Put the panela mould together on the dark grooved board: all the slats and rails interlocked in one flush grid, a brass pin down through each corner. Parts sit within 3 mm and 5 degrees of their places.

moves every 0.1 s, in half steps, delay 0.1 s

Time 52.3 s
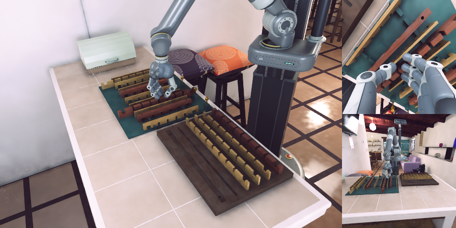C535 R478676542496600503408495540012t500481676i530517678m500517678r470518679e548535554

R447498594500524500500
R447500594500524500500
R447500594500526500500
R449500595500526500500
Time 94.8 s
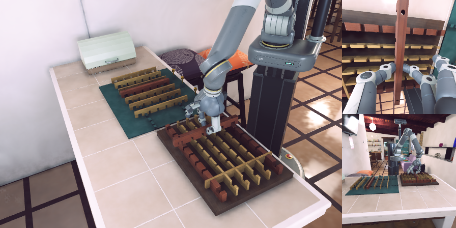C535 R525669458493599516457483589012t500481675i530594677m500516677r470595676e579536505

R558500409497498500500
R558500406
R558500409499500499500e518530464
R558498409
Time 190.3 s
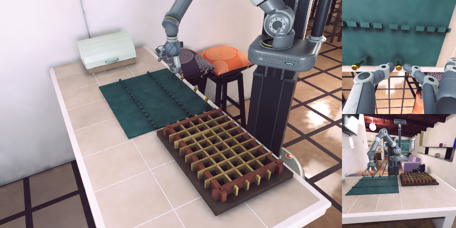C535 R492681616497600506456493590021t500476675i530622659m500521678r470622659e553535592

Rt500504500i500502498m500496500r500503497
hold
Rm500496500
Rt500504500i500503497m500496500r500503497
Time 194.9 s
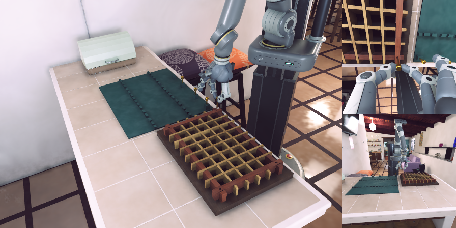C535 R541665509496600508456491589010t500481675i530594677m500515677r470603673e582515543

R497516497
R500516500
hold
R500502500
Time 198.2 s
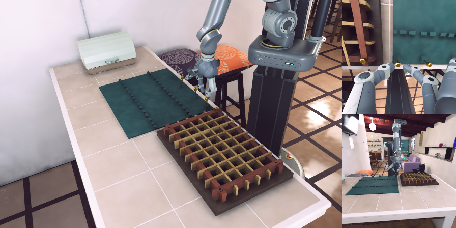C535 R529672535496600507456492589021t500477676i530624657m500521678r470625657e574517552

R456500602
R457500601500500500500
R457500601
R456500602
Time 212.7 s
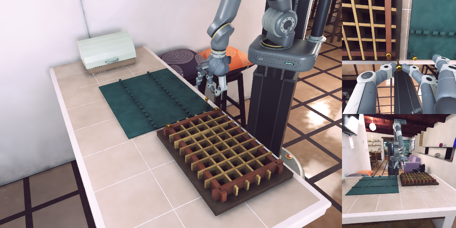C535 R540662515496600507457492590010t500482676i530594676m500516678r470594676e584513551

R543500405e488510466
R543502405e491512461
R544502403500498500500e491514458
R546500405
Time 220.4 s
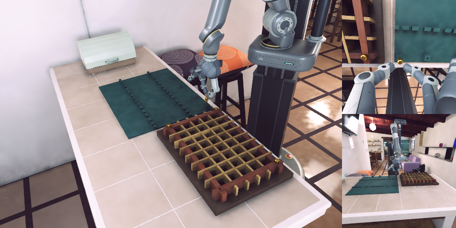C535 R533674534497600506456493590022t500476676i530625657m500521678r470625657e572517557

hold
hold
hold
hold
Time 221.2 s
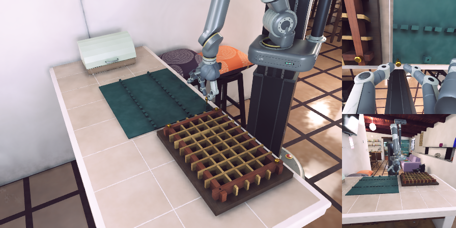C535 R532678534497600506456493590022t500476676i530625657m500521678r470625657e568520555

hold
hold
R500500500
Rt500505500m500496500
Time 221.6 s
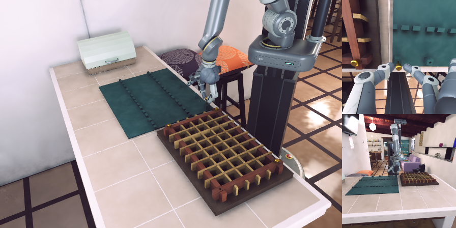C535 R532681534497600507456493589022t500476676i530625657m500521678r470625657e566521553

Rt500506500m500495500
Rm500495500
Rt500506500m500495500
Rt500502499m500497499
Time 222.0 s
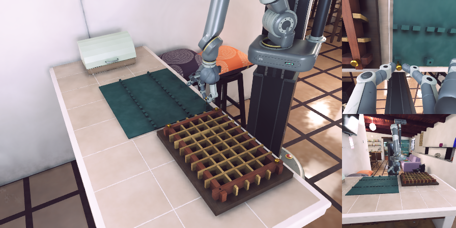C535 R532681534497600507456493589013t500481676i530625657m500518678r470625657e566521553

Rt500505498i500497503m500492497r500498502
Rt500508496i500493506m500486494r500493506
Rt500510496i500493506m500485494
R500498500t500510496i500492506m500485494r500492507
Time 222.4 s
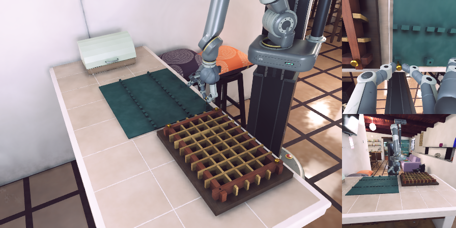C535 R532681534497600507456493589011t500482676i530621660m500516678r470621660e566521553

R500488500i500492506r500492506
R500474500i500492506r500492506
R501452499i500492505r500492506
R501436493i500492505r500492505
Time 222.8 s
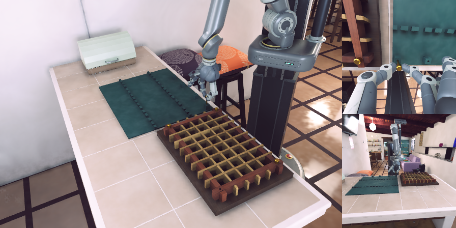C535 R532677534496600507456493589010t500482676i530612667m500516678r470612667e568520554

R500434472i500492505
R498444448i500492505r500498501
R496464421i500493504r500496502e510498487
R497482402i500496502r500495503e484508476
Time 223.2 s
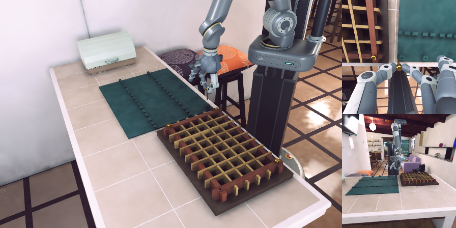C535 R532664526496600507456492589010t500482676i530602673m500516678r470606671e579514556

R497492397e471516464
R497498394i500498501r500496502e468520458
R497502394e468524455
R497500394e470526451
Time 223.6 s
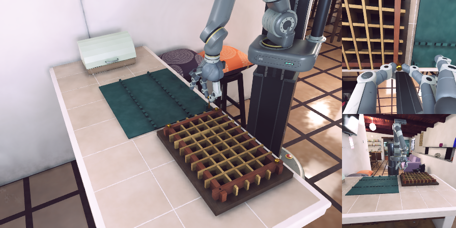C535 R531662503497600507456492589010t500482676i530599675m500516678r470600674e575517549

R497500394i500498500r500498501e471526449
R497500397e473530448
R497500397e477532447
R497500397i500498501r500498500e478534445
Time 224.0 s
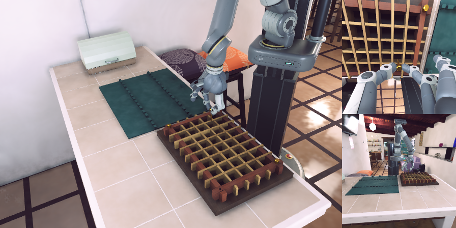C535 R531662480497600507456492589010t500482676i530596675m500516678r470598675e568523538

R497500394500500500500e480538444
R497500394e482542441
R499500395r500498501e485542441
R497500397e489544439
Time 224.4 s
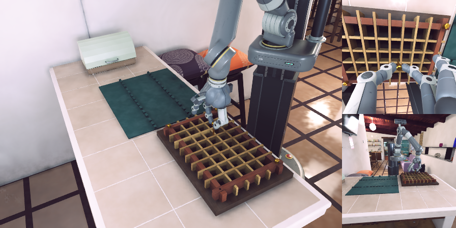C535 R530662456497600508456492589010t500482676i530595676m500516678r470596675e563532524

R497500397499500501500e494550438
R496500395e495554436
R496500395e498558434
R496500395e503564433
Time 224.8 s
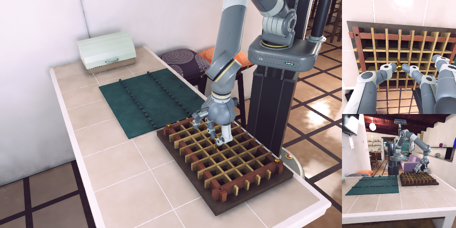C535 R530662433497600508456491589010t500482676i530595676m500516678r470595676e562543510

R499500395e508572432
R497500397e512580431
R496500410e516580435
R496502421499500501500e521582442
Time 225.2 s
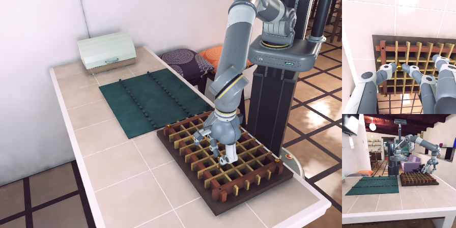C535 R529662408497600509456491589010t500482676i530594676m500516678r470595676e564564491

R498506436e521578450
R498514453e517568463
R497514472e511546477
R497508489e503520491
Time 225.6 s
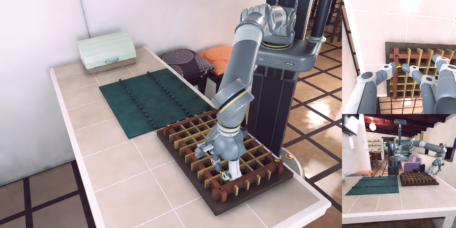C535 R529665398497600509456491589010t500482676i530594676m500516678r470594676e568577483

R499504499
hold
hold
hold
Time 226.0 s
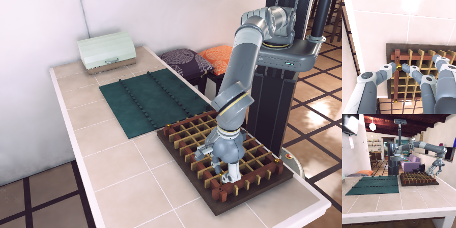C535 R529666398496600508456491589010t500482676i530594676m500516678r470594676e568580482

R497504497500500503500
R494510497
R496516499501500501500
R497516500
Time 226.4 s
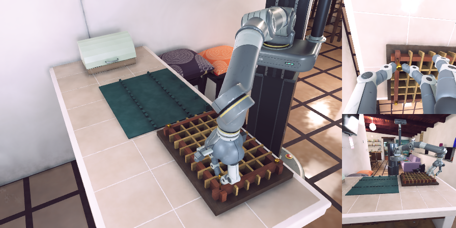C535 R528667397495600508456491589010t500482676i530594676m500516678r470594676e568581482

R500510500
R500502500
hold
hold
R500514500
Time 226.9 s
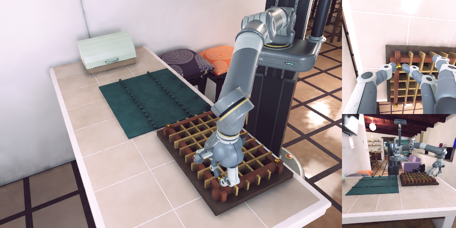C535 R528669397495600509456490589010t500482676i530594676m500516678r470594676e568583481

R500528500
R500536500
R500534500
R501530501
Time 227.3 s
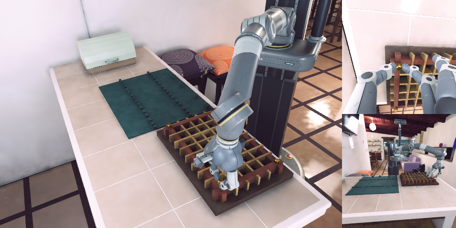C535 R528674397495600509456490589010t500482676i530594676m500516678r470594676e568586481

R500522500
R500514500
R499510501t500507498m500488496
Rt500502500m500496499
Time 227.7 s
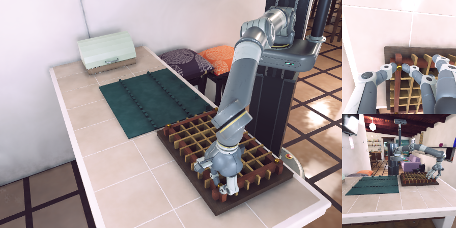C535 R528678397495600508456490589010t500483675i530594676m500516678r470594676e568588480

Rt500498501m500501500
Rt500497500m500501499
Rt500495500m500502499
Rt500493500m500503499
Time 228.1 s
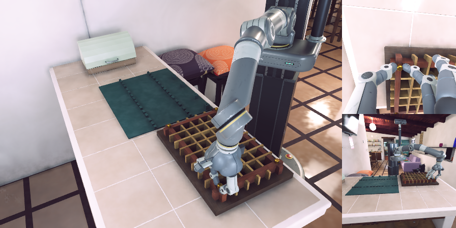C535 R528678397495600508456491589013t500483675i530594676m500519679r470594676e568587480

Rt500490502i500515492m500505500r500515492
Rt500489502i500520489m500504500r500520489
Rt500488503i500520488r500520488
Rt500488503i500516489m500500501r500516489
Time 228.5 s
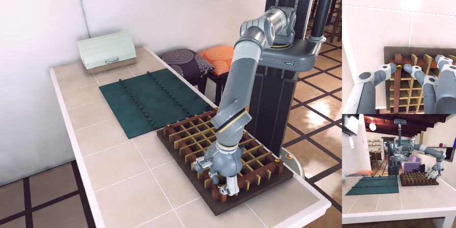C535 R528679397495600508456491589019t500480674i530605671m500523678r470605671e568587481

R501506499t500488503i500512491m500499500r500512491
R501498501t500488503i500508493m500499500r500508493
R504484507t500492503i500504496r500504496
R505458524t500501500i500503497r500503497
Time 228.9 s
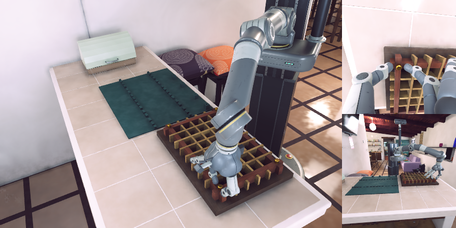C535 R528679397495600508456490589030t500470676i530622659m500524678r470622659e568587481

R506442542t500503499i500503497m500503500r500503497
R508440564i500503497r500503497e481390554
R512444579t500500499i500503497m500505500r500503497e481388565
R515448588i500503497m500504500r500503497
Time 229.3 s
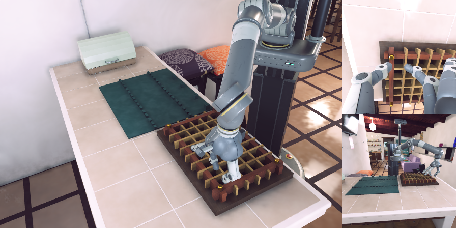C535 R529667408495600508456490589032t500470676i530619662m500526678r470619662e564562492

R515452590t500498500i500503497r500503497
R515456590t500496500m500504500
R515460585t500497500i500503497r500506494
R511470569t500494500i500503497m500505500r500507494
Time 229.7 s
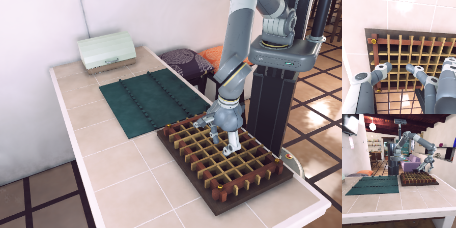C535 R532658425495600508456491589037t500469676i530618663m500529678r470618663e565546504

R508478549t500497500m500503500
R505488527t500494500m500506500r500503497
R503494511t500497500m500503500r500503497
Rt500494500i500506495m500506500e494502503
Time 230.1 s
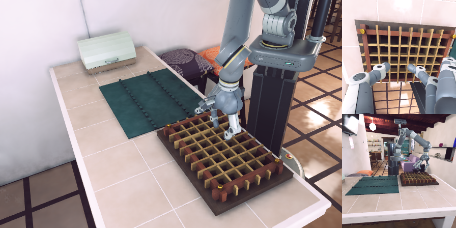C535 R534652437495600508456491589046t500464676i530616665m500534678r470623659e567536513

R500500500t500495500r500505496
hold
Ri500505496
Ri500505496r500501499
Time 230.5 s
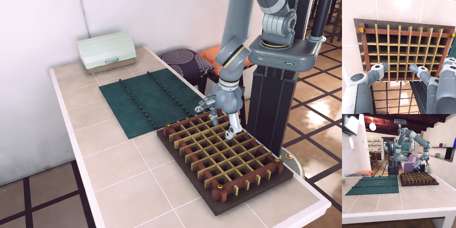C535 R534652437495600508456490589057t500459676i530618663m500539678r470624658e566536514

Ri500505496
Ri500504496
Ri500503497
hold
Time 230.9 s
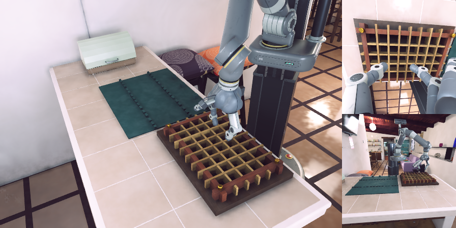C535 R534652437495600509456490589058t500458676i530622659m500540678r470625657e566536514

hold
hold
hold
hold
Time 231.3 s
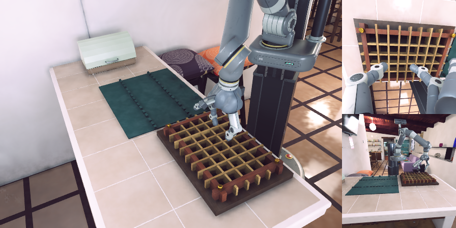C535 R534652437495600509456490589058t500458676i530624657m500540678r470625657e566536514

hold
hold
hold
hold
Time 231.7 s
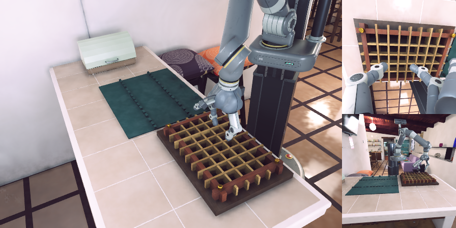C535 R534652437495600509456490589058t500458676i530624657m500540678r470625657e566536514

done
